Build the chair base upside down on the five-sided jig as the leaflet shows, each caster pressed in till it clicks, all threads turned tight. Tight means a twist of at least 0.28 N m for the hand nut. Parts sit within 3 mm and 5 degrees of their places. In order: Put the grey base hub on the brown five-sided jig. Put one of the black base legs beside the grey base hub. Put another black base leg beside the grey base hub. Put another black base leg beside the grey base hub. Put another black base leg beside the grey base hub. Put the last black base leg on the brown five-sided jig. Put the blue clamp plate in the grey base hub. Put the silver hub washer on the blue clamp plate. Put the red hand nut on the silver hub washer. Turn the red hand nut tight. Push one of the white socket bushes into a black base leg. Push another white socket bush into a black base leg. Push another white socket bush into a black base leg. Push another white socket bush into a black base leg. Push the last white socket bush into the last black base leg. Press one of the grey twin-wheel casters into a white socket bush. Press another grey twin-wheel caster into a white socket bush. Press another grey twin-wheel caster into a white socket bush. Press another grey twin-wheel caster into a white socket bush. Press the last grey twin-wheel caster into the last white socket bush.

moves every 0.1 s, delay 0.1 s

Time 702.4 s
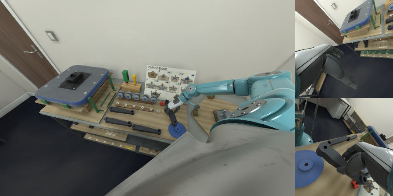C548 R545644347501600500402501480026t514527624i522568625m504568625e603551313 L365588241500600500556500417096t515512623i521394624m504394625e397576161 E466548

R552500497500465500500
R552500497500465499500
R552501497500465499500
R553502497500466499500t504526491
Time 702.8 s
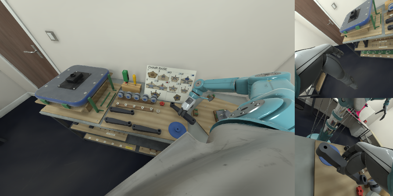C548 R567644346499600500424499435026t514527624i522568625m504568625e603552313 L365588241500600500556500417096t515512623i521394624m504394625e397576161 E466548

R552503497500466499500
R549504497500468499500
R539504498500474499500
R528504499500481498500
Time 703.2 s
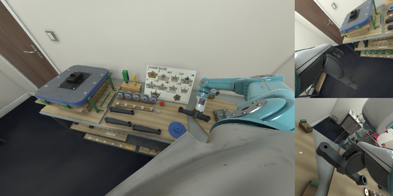C548 R588645344499600499462499407026t515527624i522568625m504568625e601555314 L365588241500600500556500417096t515512623i521394624m504394625e396576161 E466548

R514503499500490499500
hold
R501500500
hold
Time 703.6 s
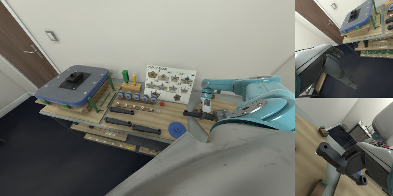C548 R596646344499600499479499402026t515527624i522568625m504568625e600556314 L365588241500600500556500417096t515512623i521394624m504394625e397576161 E466548

R500500500500500499500
hold
hold
B500498500
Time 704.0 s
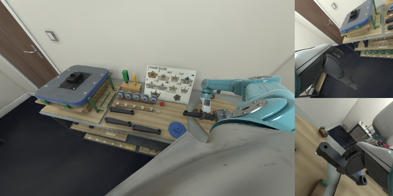C548 R596646344500600499479499402026t515527624i522568625m504568625e600556314 L365588241500600500556500417096t515512623i521394624m504394625e397576161 E466548

B498490499
B496475499
B494461499
B493451499
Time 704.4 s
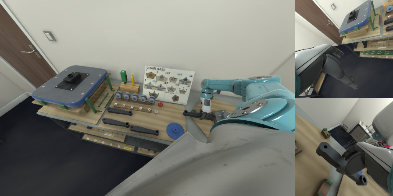C548 R596646344501600499479499402026t515527624i522568625m504568625e600556314 L365588241500600500556500417096t515512623i521394624m504394625e396576161 E466548

B492448498
B492452498
B494463499
B497478499
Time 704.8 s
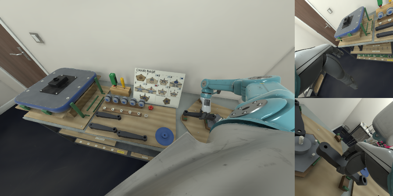C548 R595646344500600499479499402026t515527624i522568625m504568625e598556313 L364587240500600500556500417096t515512623i521394624m504394625e394576159 E466548

hold
hold
hold
hold
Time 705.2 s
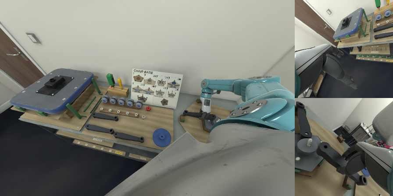C548 R596646344500600499479499402026t515527624i522568625m504568625e601556315 L365588241500600500556500417096t515512623i521394624m504394625e397576161 E466548

hold
hold
hold
R499504500500500501500
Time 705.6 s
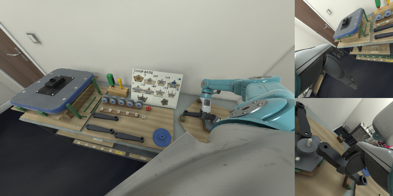C548 R596646344500600499479499402026t515527624i522568625m504568625e600556314 L365588241500600500556500417096t515512623i521394624m504394625e396576161 E466548

R498510501499500502500
R498513501
R499513501
R500515500
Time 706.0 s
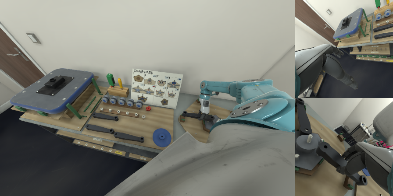C548 R595650344498600498479498402026t515527624i522568625m504568625e598560315 L365588241500600500556500417096t515512623i521394624m504394625e396576161 E466548

R500517499
R500518500
R500515500
R500508500t502526491i498482494m501490496
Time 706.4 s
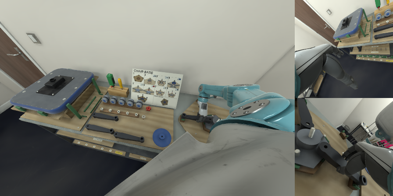C548 R595658344498600498479498402026t515527624i522568625m504568625e593566316 L365588241500600500556500417096t515512623i521394624m504394625e396576161 E466548

R500502500
R500500500
hold
Rt502520494i500487496m500493497
Rt501507498i500496499m500497499
Rt500499500i500501500m500501500
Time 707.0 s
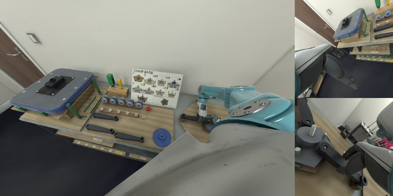C548 R595659344499600498479498402026t515526624i520568625m505568625e591569316 L365588241500600500556500417096t515512623i521394624m504394625e396576161 E466548

R500500500t500499500i500501500m500501500
Rt500499500i500502500m500502500
Rt500498500i500502500m500502500
Rt500494500i500506500m500506500
Rt500493500i500506500m500506500
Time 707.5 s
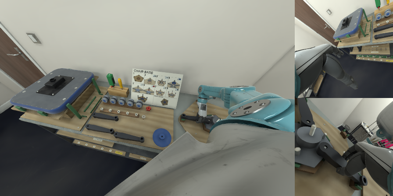C548 R595659344499600498479498402032t515524625i520571625m504570625e591569316 L365588241500600500556500417096t515512623i521394624m504394625e397576161 E466548

Rt500495500i501504500m500504500
Ri501501500
R500498500
R498487500
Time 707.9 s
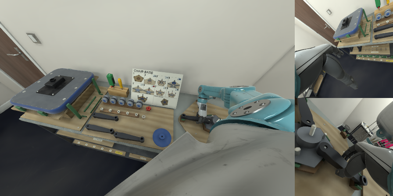C548 R595659344498600498479498402043t515518625i521576625m504576625e591569316 L365588241500600500556500417096t515512623i521394624m504394625e397576161 E466548

R494476498
R480471494500499500500
R464472489500498500500
R449478484500497500500
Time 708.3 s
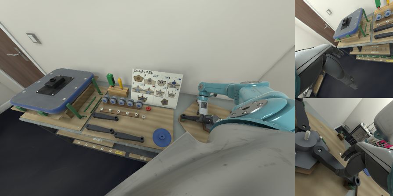C548 R591651343499600499479498402043t515517625i521576625m504576625e598561315 L365588241500600500556500417096t515512623i521394624m504394625e396576161 E466548

R439485481500496501500
R435490480500496501500
R434494480500496500500
R435497479500496500500e483517509
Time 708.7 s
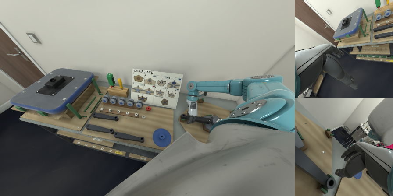C548 R568644336499600499485499401043t515517625i521576625m504576625e600556314 L365588241500600500556500417096t515512623i521394624m504394625e397576161 E466548

R435498480500497501500
R435500480500497501500
R435501479499496500500
R435502479500496500500
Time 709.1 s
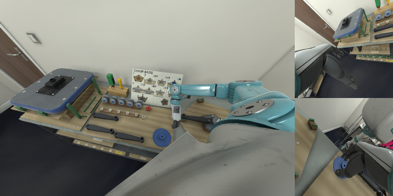C548 R540643327499600499490499401043t515517625i521576625m504576625e592565318 L365588241500600500556500417096t515512623i521394624m504394625e396575161 E466548

R435503480500496500500
R435504480500497500500
R435504480500497500500
R435505480501496501500e444517503
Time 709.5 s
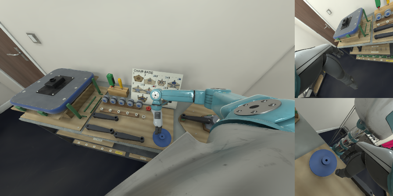C548 R512644318500600499496499400043t515517625i521576625m504576625e573577321 L365587241500600500556500417096t515512623i521394624m504394625e396575161 E466548

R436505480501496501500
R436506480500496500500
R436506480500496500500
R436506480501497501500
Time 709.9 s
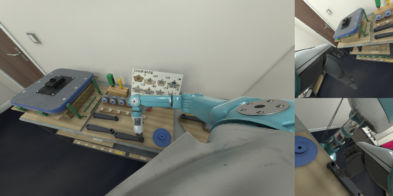C548 R485646310500600499502499400043t515517625i521576625m504576625e547584321 L365588241500600500556500417096t515512623i521394624m504394625e396576161 E466548

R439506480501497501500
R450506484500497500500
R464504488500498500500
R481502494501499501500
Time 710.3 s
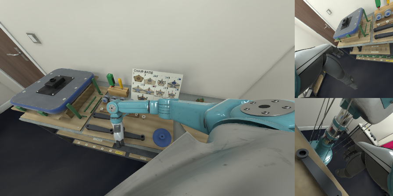C548 R460649302501600500506500400043t515517625i521576625m504576625e521584314 L365588241500600500556500417096t515512623i521394624m504394625e397575161 E466548

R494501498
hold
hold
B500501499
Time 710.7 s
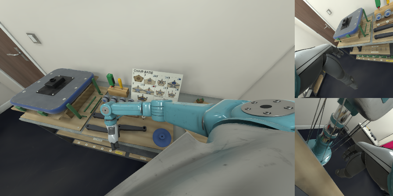C548 R455650301500600500508500400043t515517625i521576625m504576625e515583311 L365588241500600500556500417096t515512623i521394624m504394625e396576161 E466548

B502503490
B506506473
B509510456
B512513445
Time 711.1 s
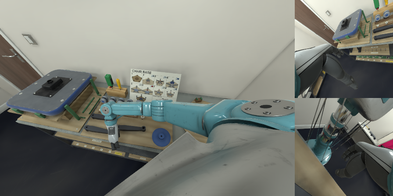C548 R455649301500600501507501400043t515517625i521576625m504576625e515583312 L364588241500600500556500417096t515512623i521394624m504394625e396576161 E466548

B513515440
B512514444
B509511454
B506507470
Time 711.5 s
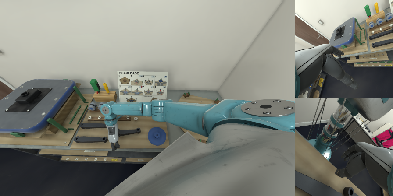C548 R455650301500600501507501400043t515517625i521576625m504576625e516583312 L365588241500600500556500417096t515512623i521394624m504394625e397575161 E466548

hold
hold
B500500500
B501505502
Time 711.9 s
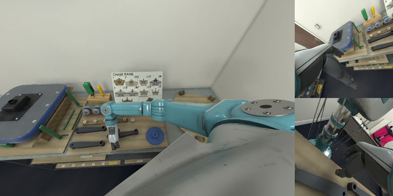C548 R455650301500600500507500400043t515517625i521576625m504576625e515583312 L365588241500600500556500417096t515512623i521394624m504394625e397575161 E466548

B502516512
B504530525
B505543536
B506553543
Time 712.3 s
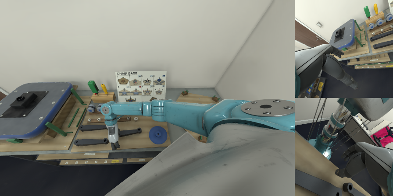C548 R454650300500600500507500400043t515517625i521576625m504576625e514583311 L364587240500600500556500417096t515512623i521394624m504394625e395575160 E466548

B506557547
B506557547
B505552543
B504543536
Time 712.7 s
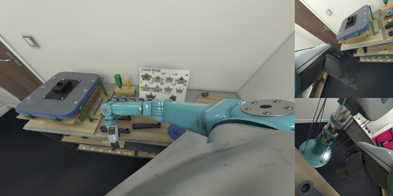C548 R455650301500600500507500400043t515517625i521576625m504576625e516583312 L365588241500600500556500417096t515512623i521394624m504394625e397576161 E466548

B503530526
B502515513
hold
hold
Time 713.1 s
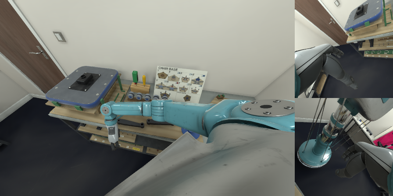C548 R455650301500600501507501400043t515517625i521576625m504576625e516583312 L365588241500600500556500417096t515512623i521394624m504394625e398576162 E466548

hold
hold
hold
hold
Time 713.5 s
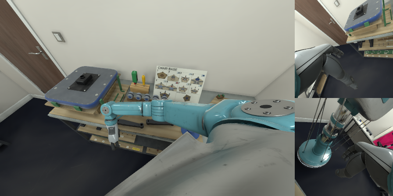C548 R455650301500600501507501400043t515517625i521576625m504576625e515583312 L365588241500600500556500417096t515512623i521394624m504394625e397576161 E466548

hold
hold
R500500501500501500500
R501500505500508500500
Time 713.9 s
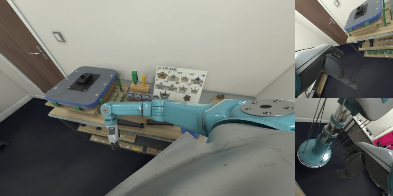C548 R455650301500600500507500400043t515517625i521576625m504576625e515583312 L365588241500600500556500417096t515512623i521394624m504394625e396576161 E466548

R502500511500517500500
R503500517500526500500
R504500521500532500500
R504500523500534500500
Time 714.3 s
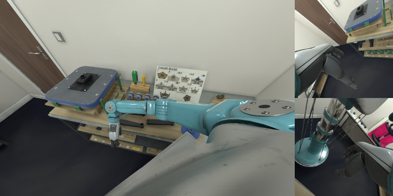C548 R455650304500600501491501400043t515517625i521576625m504576625e522585314 L365588241500600500556500417096t515512623i521394624m504394625e397576161 E466548

R504501523500535501500
R504501523500535501500
R504500523500535500500
R503500523500535500500
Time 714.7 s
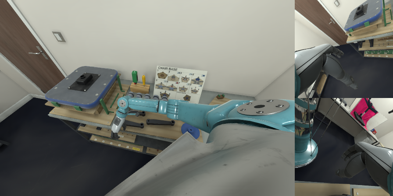C548 R457650315500600501438501421043t515517625i521576625m504576625e536588315 L365588241500600500556500417096t515512623i521394624m504394625e397576161 E466548

R503500523500536500500
R504500523500536501500
R504500522500535501500
R504500522500535500500
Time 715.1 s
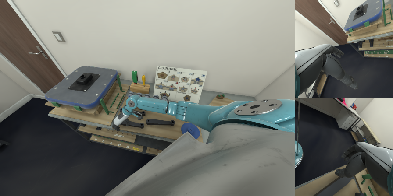C548 R459650325500600500407500463043t515517625i521576625m504576625e546591314 L365588241500600500556500417096t515512623i521394624m504394625e397576161 E466548

R503500523500535500500
R503500523500536500500
R504500523500536500500
R504500523500535500500
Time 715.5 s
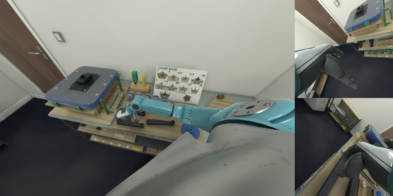C548 R460650334500600500401500514043t515517625i521576625m504576625e552594310 L365588241500600500556500417096t515512623i521394624m504394625e397576161 E466548

R503501522500535500500
R503500522501536500500
R503500523501536500500
R504500523500536500500
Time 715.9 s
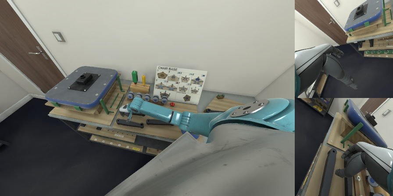C548 R462650344500600500421500561043t515517625i521576625m504576625e548599302 L365588241500600500556500417096t515512623i521394624m504394625e397576161 E466548

R504501522500536500500e475503490
R503501522500535499500e476496502
R502500523500535499500e476491512
R503500523501535500500e472490510
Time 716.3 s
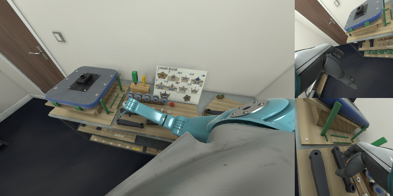C548 R464650354500600499462500592043t515517625i521576625m504576625e539601299 L365588241500600500556500417096t515512623i521394624m504394625e397576161 E466548

R503500522501534500500
R502499517500528500500
R502500512500520500500
R501500506500510500500
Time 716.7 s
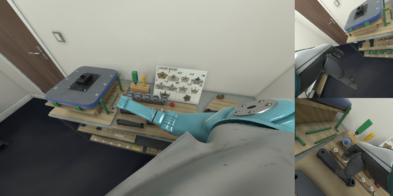C548 R465650363500600500509500600043t515517625i521576625m504576625e527596302 L365588241500600500556500417096t515512623i521394624m504394625e397576161 E466548

hold
R500500500
hold
hold
hold
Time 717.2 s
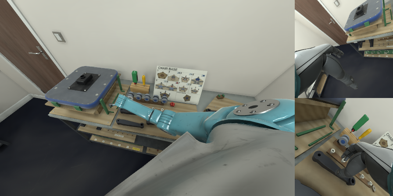C548 R465650365500600500517500598043t515517625i521576625m504576625e524595302 L365588241500600500556500417096t515512623i521394624m504394625e397576161 E466548

R500519500
R499536501500501499500
R499538500
R499528500
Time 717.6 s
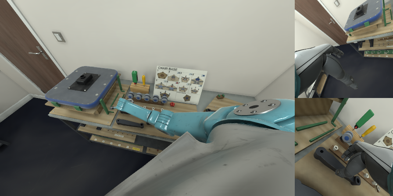C548 R465657365501600500518500598043t515517625i521576625m504576625e521594302 L365588241500600500556500417096t515512623i521394624m504394625e396576161 E466548

R500516500
hold
hold
hold
Rt500504500i500497500m500497500
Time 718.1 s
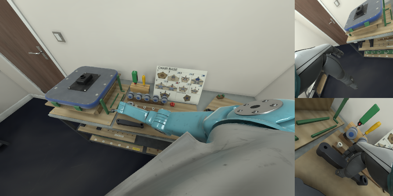C548 R465665365501600500518500598043t515517625i521576625m504576625e518593301 L365588241500600500556500417096t515512623i521394624m504394625e397576161 E466548

Rt500509500i500492500m500491500
Rt500512500i500488500m500488500
Rt501504499i500497499m500499499
Rt501512497i500493498m500497498
Rt502522493i499489496m500495497
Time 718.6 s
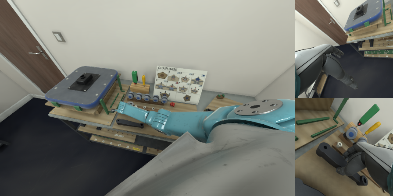C548 R465665365501600500518500598029t515524625i521569626m504568626e518593301 L365588241500600500556500417096t515512623i521394624m504394625e397576161 E466548

R500498500t502525492i499484496m500492498
R500489500
R501478500i500483495m500491497
R505473499500502500500
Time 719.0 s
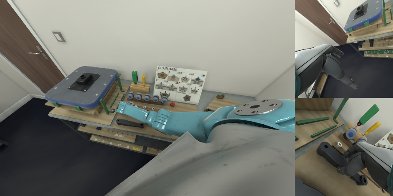C548 R465664365501600500518500598027t515527624i521569625m504569625e519593301 L365588241500600500556500417096t515512623i521394624m504394625e397576161 E466548

R513474498500506500500t502524492
R530478494500514500500
R546482490500522500500e529514493
R558486487500527500500
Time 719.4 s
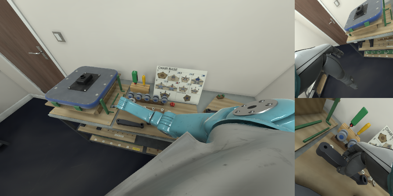C548 R471653363500600500528500596027t515527624i522568625m504568625e526597300 L365588241500600500556500417096t515512623i521394624m504394625e397576161 E466548

R563489487500529500500
R565491486500529499500
R565492486500529499500
R565494486500528499500
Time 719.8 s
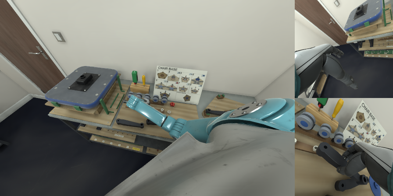C548 R497648358500600500563500577027t515527624i522568625m504568625e540603294 L365588241500600500556500417096t515512623i521394624m504394625e397576161 E466548

R566495486500526499500
R566496486500525499500e532504486
R566496486499524499500
R566497486499523499500e525502481
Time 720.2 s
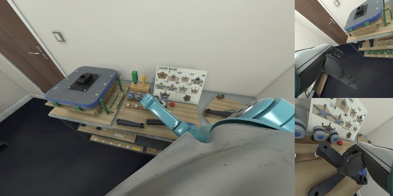C548 R521646352500600500586500552027t514527624i522568625m504568625e553606287 L365588241500600500556500417096t515512623i521394624m504394625e397576161 E466548

R566497486500523500500e516504475
R566498486500522499500e512504475
R565498485500520499500e513502479
R565498486500518499500
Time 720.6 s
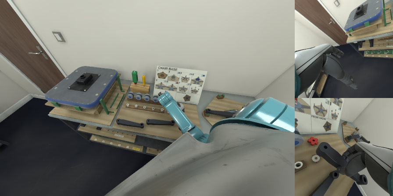C548 R552644346500600500599500517027t514527624i522568625m504568625e561607278 L365588241500600500556500417096t515512623i521394624m504394625e397576161 E466548

R566499486500518499500e514498485
R566499486500517499500e510498487
R565499485499516499500
R565500486500514500500
